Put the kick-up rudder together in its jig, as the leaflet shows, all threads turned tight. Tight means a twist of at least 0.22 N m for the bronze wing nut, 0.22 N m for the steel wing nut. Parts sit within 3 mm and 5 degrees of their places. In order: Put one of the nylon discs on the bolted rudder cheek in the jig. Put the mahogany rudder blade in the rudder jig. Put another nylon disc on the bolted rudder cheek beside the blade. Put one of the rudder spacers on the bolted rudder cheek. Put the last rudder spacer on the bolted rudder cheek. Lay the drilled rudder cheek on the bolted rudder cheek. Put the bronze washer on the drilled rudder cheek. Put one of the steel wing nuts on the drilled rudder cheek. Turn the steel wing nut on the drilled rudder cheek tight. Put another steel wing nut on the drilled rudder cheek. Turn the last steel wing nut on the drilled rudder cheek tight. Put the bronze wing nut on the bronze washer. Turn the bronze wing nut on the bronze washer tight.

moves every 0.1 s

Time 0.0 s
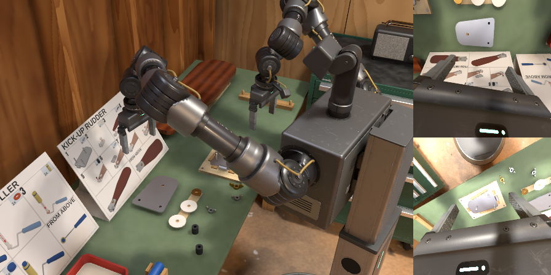C537 R549722569500600500439500421110e580640623 L450724541500600500439500421110e476647484

hold
R500498500 L500498500
R500494500e500494500 L500494500e500494500
R500488500e500487500 L500487500e500487500
R500481500e499481500 L501481500e499481500
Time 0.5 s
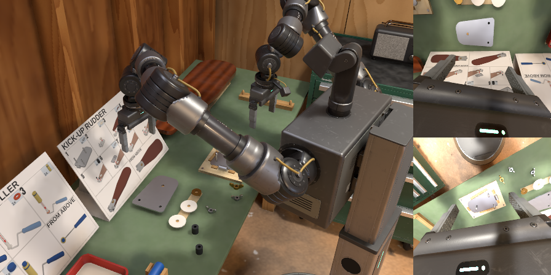C537 R549720569500600500439500421110e580638623 L450723541500600500439500421110e476645484

R501476500e500477500 L501476500e500477500
R501471500e502474500 L500472500e502474500
R500472500e503474499 L500472500e502474501
R500475500e501476499 L500475500e501477500
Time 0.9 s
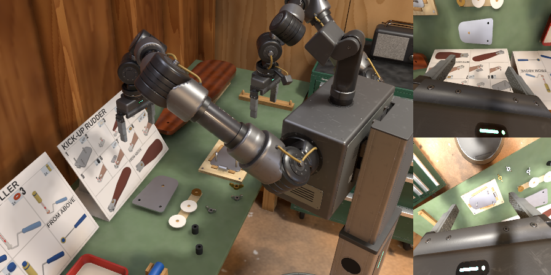C537 R549709569500600500439500421110e580628623 L450712541500600500439500421110e476635484

R500478500e500478500 L500477500e500478500
R500477500e500478500 L500477500e500477500
R500478500e500478500 L500478500e500478500
R501478500e500478500 L501478500e500478500
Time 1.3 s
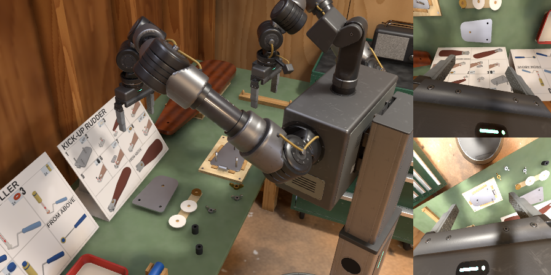C537 R549700569500600500439500421110e581619623 L450702541500600500439500421110e476626484

R501478500e500478500 L501478500e500478500
R500479500e499478500 L500478500e500478500
R500477500e500477500 L500477500e500478500
R500478500e500478500 L500478500e500478500
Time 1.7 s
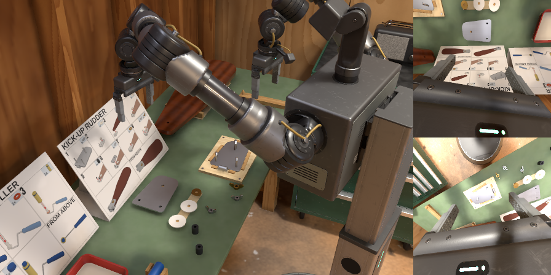C537 R549691569500600500439500421110e580610623 L450694541500600500439500421110e476617484

R500479500e500478500 L500479500e500478500
R500479500e499478500 L500479500e500478500
R501478500e499478500 L500478500e500478500
R500478500e499478500 L500479500e499478500
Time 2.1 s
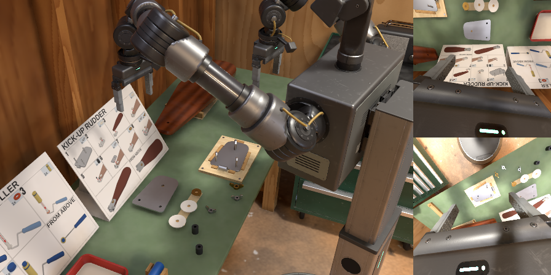C537 R549682569500600500439500421110e580602623 L450685541500600500439500421110e476608484

R500482500e497480501 L500482500e498480499
R500488500e497485501 L501488500e498485499
hold
hold
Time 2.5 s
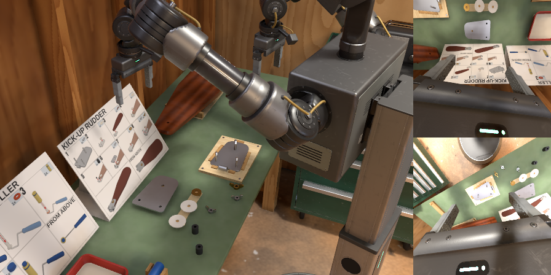C537 R549677569500600500439500421110e579596623 L450680541500600500439500421110e476602484

hold
L500498500
hold
hold
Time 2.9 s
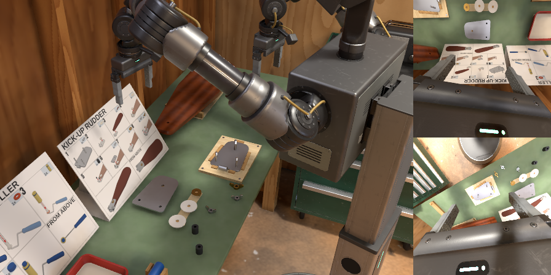C537 R549677569500600500439500421110e580596623 L450680541500600500439500421110e476602484

B500500498
B500500492
B500500483
B500500473
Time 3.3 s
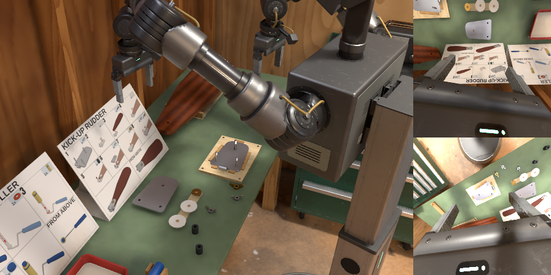C537 R550677570500600500437500422110e582596624 L450680544500600500437500422110e475602487

L501499502 B500500464
B500500456
L501500502 B500500449
B500500442
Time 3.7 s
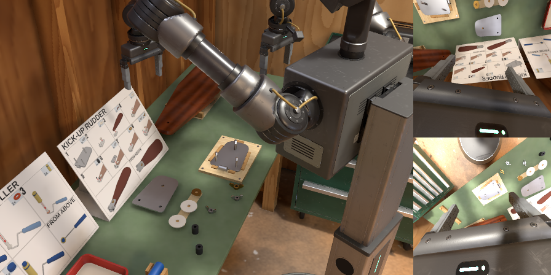C537 R558677576500600500428500430110e596596626 L456680563500600500428500430110e473602503

R501499500 L501500501 B500500435
L501499501 B500500429
R502500501 B500500425
B500500421
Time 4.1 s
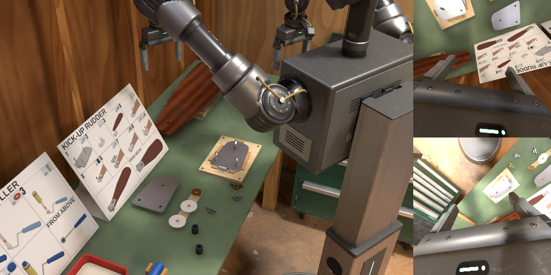C537 R572677584500600500416500446110e619596625 L469680592500600500416500446110e474602530

B500500417
B500500415
L501499500 B500500415
B500500415
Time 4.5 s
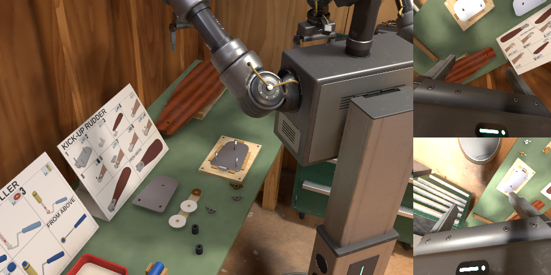C537 R591677590500600500405500469110e646596618 L493680623500600500405500468110e483602561

B500500417
B500500418
B500500422
B500500425
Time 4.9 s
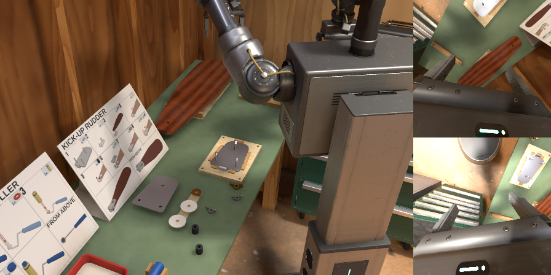C537 R610677591500600500400500492110e670596605 L522680646500600500400500492110e498602589

B500500431
L499500499 B500500435
B500500443
B500500450
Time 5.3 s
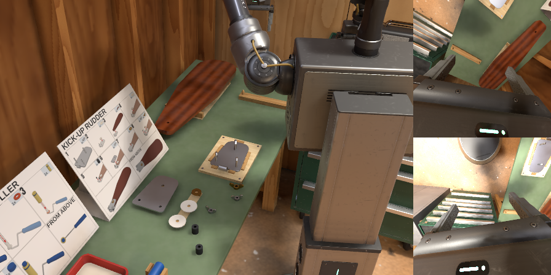C537 R623677589500600500400500509110e687596591 L546680658500600500400500509110e514602607

B500500459
L498500499 B500500466
B500500475
R498499500 B500500484
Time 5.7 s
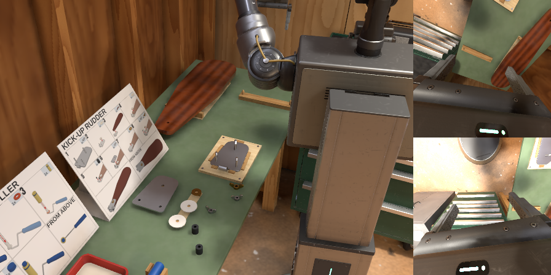C537 R633677586500600500402500521110e695596582 L565680664500600500402500521110e524602616

L498500500
B505500499
B514500501
B524500501
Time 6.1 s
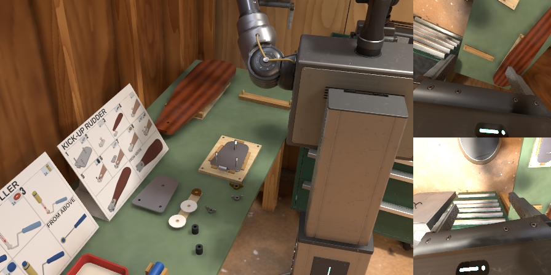C537 R633677587500600500403500522110e696596583 L566679666500600500403500522110e526602619

B533500501
L502502505 B542500500
B550500500
B557500501
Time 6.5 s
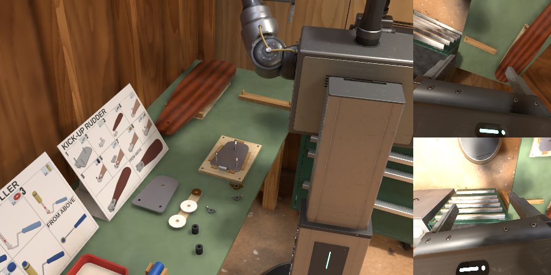C537 R637677604500600500403500522110e699596600 L570680683500600500403500522110e529602635

B563500501
B567500500
B569500500
B571500500
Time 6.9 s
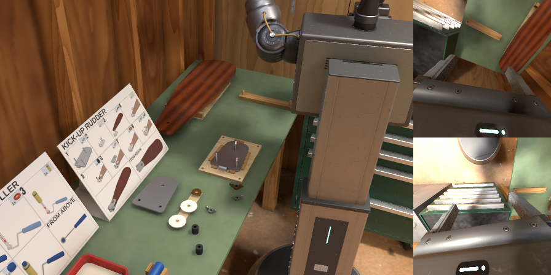C537 R643677631500600500402500522110e705596627 L576680710500600500402500522110e535602662

B569500500
B567500500
B565500501
B559500501
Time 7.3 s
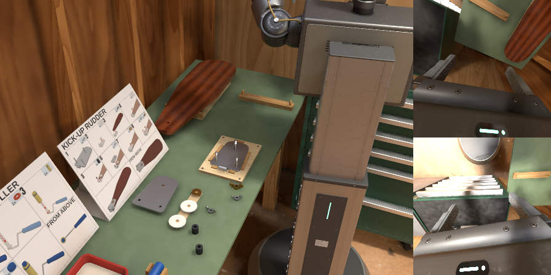C537 R649677659500600500402500522110e712596654 L582680737500600500402500522110e542602690

B553500500
B546500500
B538500500
B528500500
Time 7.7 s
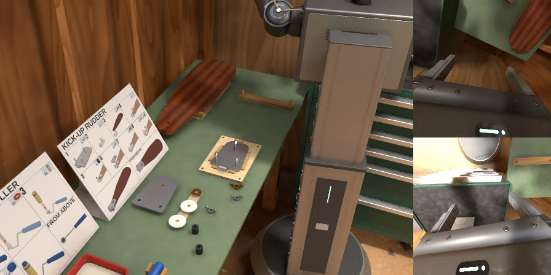C537 R654677679500600500402500522110e716596674 L586680757500600500402500522110e546602709

B518500500
R499499496
B502500503
B499500509
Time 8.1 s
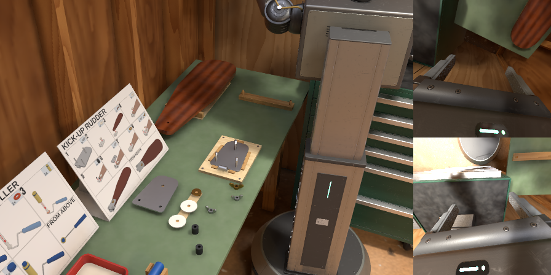C537 R655677683500600500402500522110e717596679 L587680762500600500402500522110e547602713

B500500518
B500500526
L498501501 B500500534
L498501501 B500500540
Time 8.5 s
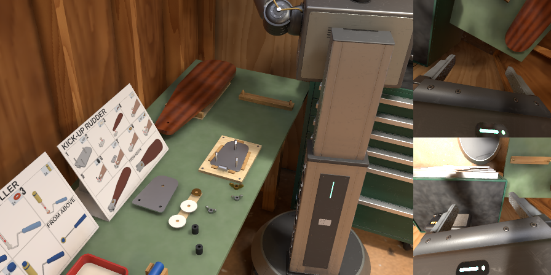C537 R650677685500600500401500515110e712596685 L577680758500600500401500515110e539602708

R498500499 B500500547
L499499498 B500500554
B500500560
B500500565
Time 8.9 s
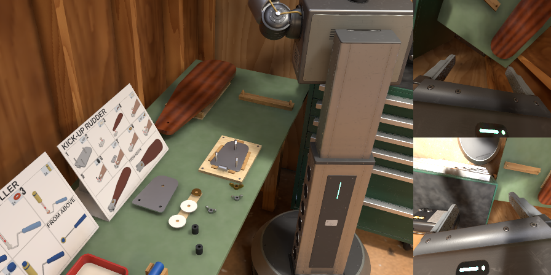C537 R637677687500600500400500500110e699596697 L554680748500600500400500500110e525602693

B500500570
L499500500 B500500575
B500500578
L499500498 B500500581
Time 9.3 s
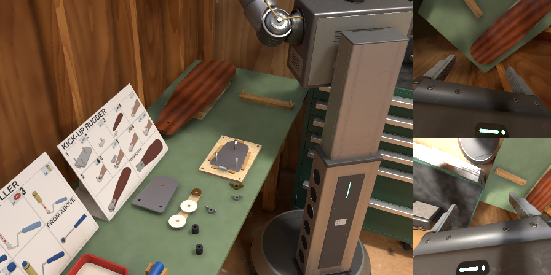C537 R620677688500600500402500478110e678596710 L526680730500600500402500478110e509602670

B500500584
B500500586
B500500587
B500500587
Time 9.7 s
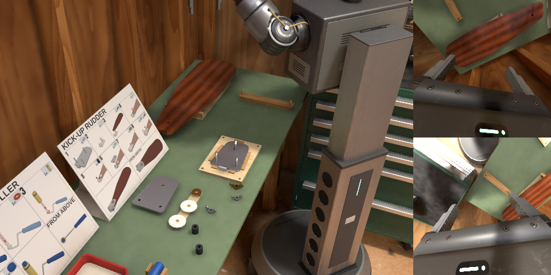C537 R603677685500600500409500458110e652596720 L502680705500600500409500458110e498602639

B500500586
B500500586
B500500584
B500500580
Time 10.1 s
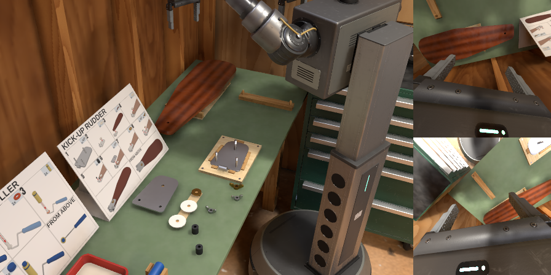C537 R583677675500600500425500434110e623596723 L480680667500600500425500434110e495602606

L501499500 B500500578
B500500574
B500500569
B500500563
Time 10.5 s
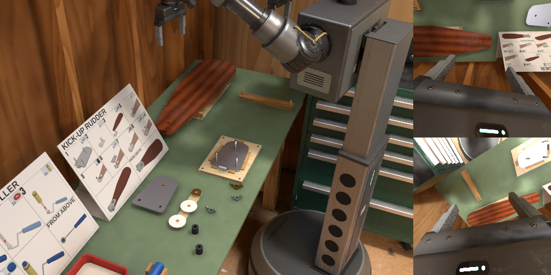C537 R571677665500600500439500421110e599596719 L472680637500600500439500421110e498602577

B500500558
B500500553
L500500501 B500500547
L500500501 B500500539
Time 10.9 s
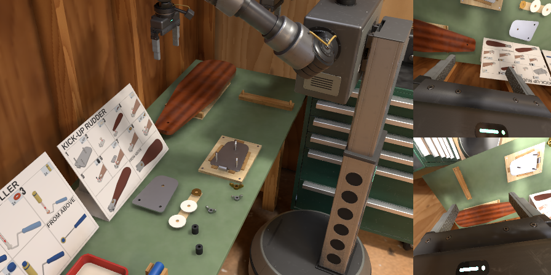C537 R562677654500600500454500411110e582596714 L469680609500600500454500411110e505602558

B500500531
L501500502 B500500523
B500500516
R501500502 L501499503 B500500509
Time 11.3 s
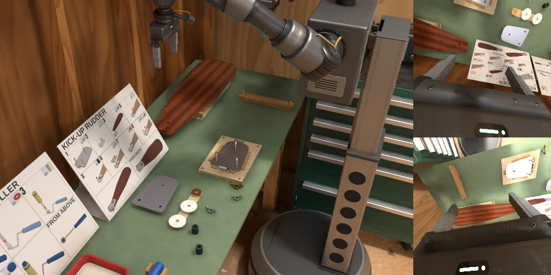C537 R559677649500600500461500408110e574596710 L469680597500600500461500408110e509602549

hold
hold
L500500500
hold
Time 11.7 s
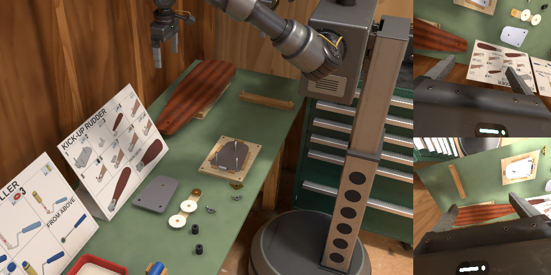C537 R559677649500600500461500408110e573596710 L470680597500600500461500408110e509602549

hold
L503511490500507500466
L506524479500514500500
L509538466500521500500
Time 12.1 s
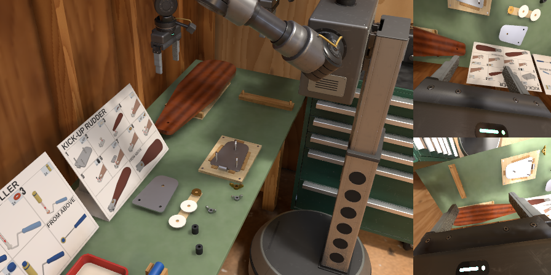C537 R559677650500600500461500408110e574596710 L471686592500600500450500413087e508604544

L511544459500526500500
L512549455500529500500
L513550456500529500500e496532455
L513549457500529499500e497537455
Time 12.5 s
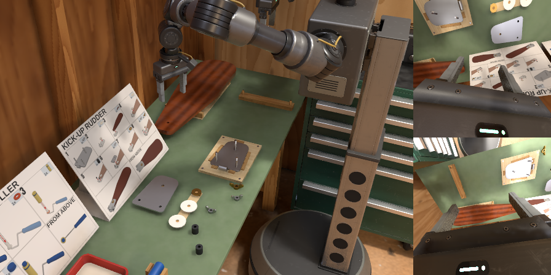C537 R559677649500600500461500408110e574596710 L475703576500600500424500435076e507614527

L513549457500529499500e499541456
L512549456500529500500e503541458
L512549456500529500500e506542458
L512549456500529500500
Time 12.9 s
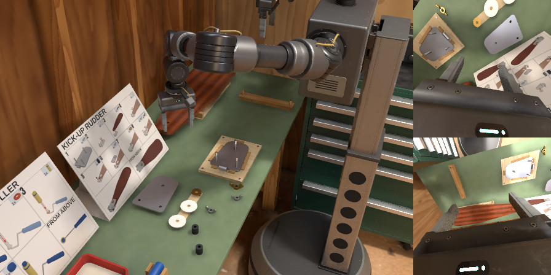C537 R558677649500600500461500408110e574596710 L480725557500600500403500475076e507631510

L512550456500529500500e513540462
L512549457500529501500e516541465
L512549457500529500500e519543465
L512550459500528500500e520543469
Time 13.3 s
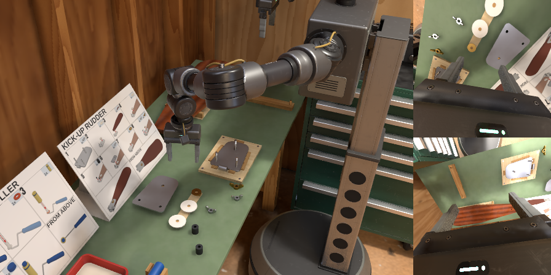C537 R559677649500600500461500408110e574596710 L485745540501600500401501515076e513647495

L511552462500525500500e518540476
L509555469500520501500e512533485
L505554478500514501500e507528494
L503548489500508501500e500524501
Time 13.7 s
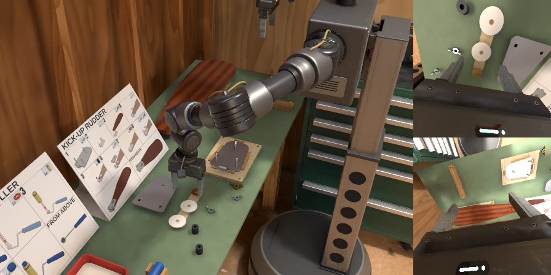C537 R559677649500600500461500408110e574596710 L488767528501600500408501539076e518661489

L501536496
L500520501
L500507501
hold
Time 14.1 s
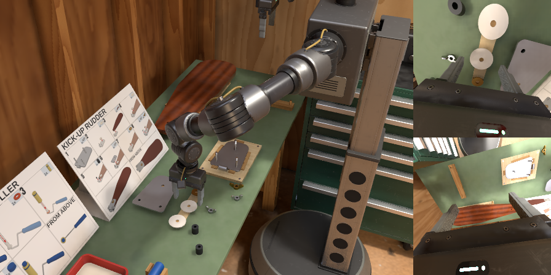C537 R558677649500600500461500408110e574596710 L488774528500600500408500540076e517666490

hold
hold
L500507500
L501515499
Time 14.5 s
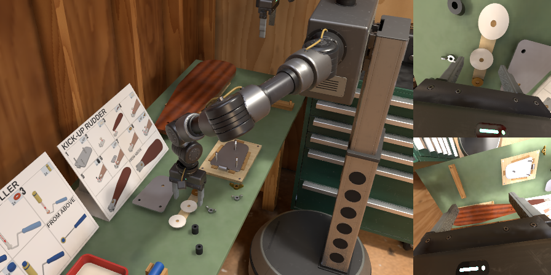C537 R559677649500600500461500408110e574596710 L488776528500600500408500540076e517666490

L502519499
L501516499
L500509500
L500503500500501500500
